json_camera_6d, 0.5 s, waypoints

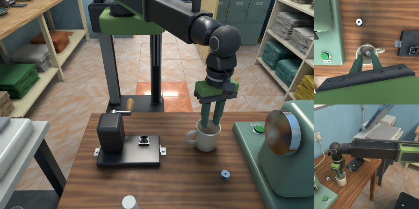R 167 55 633, 1 81 59, -97 16 -19, 29. Camera 548, 0 -78 -63
{"arm": {"position": [0.167, 0.055, 0.633], "rotation": [0.248, 0.570, -0.783, -0.969, 0.157, -0.192], "gripper": 0.029}}

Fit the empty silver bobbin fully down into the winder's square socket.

{"arm": {"position": [0.204, 0.114, 0.517], "rotation": [0.233, 0.194, -0.953, -0.966, 0.162, -0.203], "gripper": 0.034}}
